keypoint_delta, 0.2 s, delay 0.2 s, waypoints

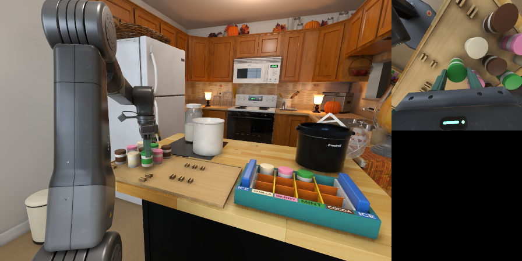R -194 257 734, 0 100 0, -36 0 93, 46. Base. Camera 337, 0 22 98, 100 -2 0

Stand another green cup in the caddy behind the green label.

R500456499499500506502499498 B500500500
